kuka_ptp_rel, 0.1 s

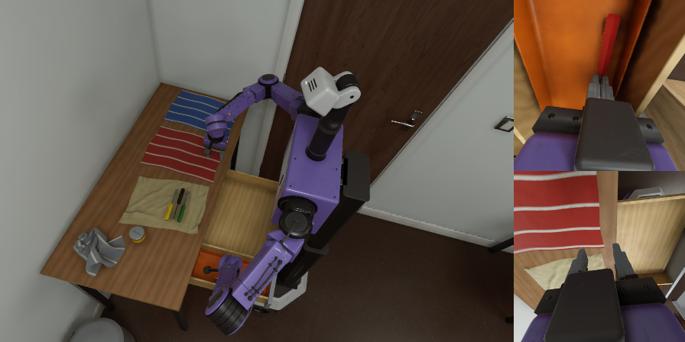R joints 67 50 102 118 38 113 -65, 422 -153 258, 0 -1 -100, -100 -8 0, 48. L joints 85 64 26 123 -134 -47 -83, 228 304 21, 0 0 -100, 4 100 -1, 5. Torso joints 845. Base. Camera 215 655 1365, 1 -58 -82, -97 -21 14

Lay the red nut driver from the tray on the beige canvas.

L: PTP_REL {A1 0.53, A2 0.17, A3 -0.15, A4 0.58, A5 0.37, A6 -0.50, A7 0.02}
L: GRIP(2.5)
